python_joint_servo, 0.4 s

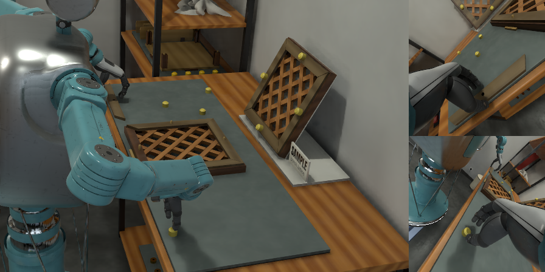R joints 86 103 -100 130 114 -50 -71, 293 -334 59, 0 0 -100, 17 99 0, 32, tips 16 23 124, 24 70 125, 6 70 125. L joints 101 113 -117 133 50 -36 32, 350 423 44, 0 0 -100, -100 9 0, 41, tips 15 -19 125, 21 -75 126, 4 -75 125. Torso joints 220. Base. Camera -177 -1454 965, 38 79 -48, 92 -39 8
right.servo_j([1.495, 1.799, -1.742, 2.267, 1.983, -0.865, -1.242])
right.gripper.move(0.032)
right.move_thumb(0.016, 0.023, 0.124)
right.move_index(0.024, 0.070, 0.125)
right.move_middle(0.006, 0.070, 0.125)
left.servo_j([1.759, 1.964, -2.050, 2.328, 0.870, -0.620, 0.559])
left.gripper.move(0.041)
left.move_thumb(0.015, -0.019, 0.125)
left.move_index(0.021, -0.075, 0.126)
left.move_middle(0.004, -0.075, 0.125)
torso.move(0.220)
base.move(0.000, 0.000, 0.000)

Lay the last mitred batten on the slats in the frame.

right.move_index(0.024, 0.071, 0.125)
right.move_middle(0.006, 0.071, 0.125)
left.servo_j([1.768, 1.938, -2.124, 2.298, 0.783, -0.575, 0.619])
left.gripper.move(0.030)
left.move_thumb(0.015, -0.025, 0.125)
left.move_index(0.021, -0.068, 0.126)
left.move_middle(0.004, -0.070, 0.125)
